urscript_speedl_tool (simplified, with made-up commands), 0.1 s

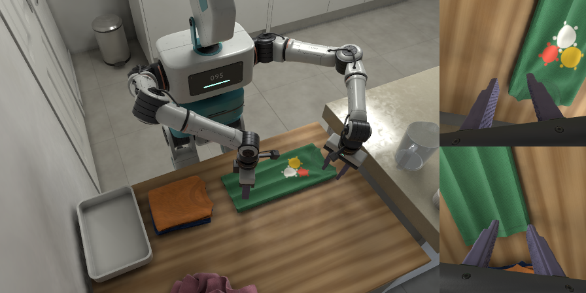R 70 1054 657, 0 100 3, -5 3 -100, 48. L 389 1057 732, -5 99 12, -75 -12 65, 48. Base. Camera 1952, -2 78 63, 100 2 0

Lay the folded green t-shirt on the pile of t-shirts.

right: speedl(in_tool([0.006, -0.044, -0.032, -0.17, 0.05, 0.42]), a=5)
right: rq_move(154)
left: speedl(in_tool([0.030, 0.012, -0.031, 0.06, 0.04, -0.38]), a=5)
left: rq_move(159)
set_base([0.000, 0.000, 0.00])
